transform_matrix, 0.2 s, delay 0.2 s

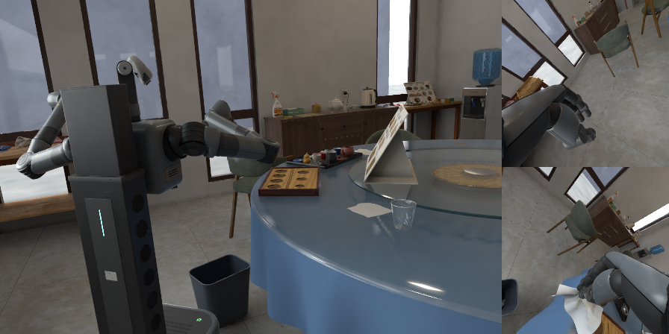R 572 -171 911, 2 -22 -98, 99 12 0, 0, tips 15 42 124, 24 49 124, 6 49 125, -14 43 56. L 376 554 999, -1 0 -100, -99 -11 1, 22, tips 17 -28 123, 25 -66 125, 6 -66 124, -13 -40 67. Base. Camera -1019 -832 1212, 91 34 -23, 33 -94 -7
right matrix: -0.121 0.992 0.023 0.572 0.968 0.123 -0.221 -0.171 -0.222 -0.004 -0.975 0.911; gripper: 0.000; thumb: 0.015 0.042 0.124; index: 0.024 0.049 0.124; middle: 0.006 0.049 0.125; ring: -0.014 0.043 0.056
left matrix: 0.113 -0.994 -0.006 0.376 -0.994 -0.113 0.000 0.554 -0.001 0.006 -1.000 0.999; gripper: 0.022; thumb: 0.017 -0.028 0.123; index: 0.025 -0.066 0.125; middle: 0.006 -0.066 0.124; ring: -0.013 -0.040 0.067
base: 0.000 0.000 0.000

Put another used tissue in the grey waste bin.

right matrix: -0.002 0.997 -0.081 0.566 0.886 -0.036 -0.463 -0.108 -0.464 -0.072 -0.883 0.823; thumb: 0.024 0.083 0.099; index: 0.022 0.027 0.113; middle: 0.006 0.028 0.111; ring: -0.013 0.043 0.056
left matrix: 0.113 -0.994 -0.006 0.375 -0.994 -0.113 -0.001 0.554 0.000 0.006 -1.000 1.000; middle: 0.006 -0.067 0.124
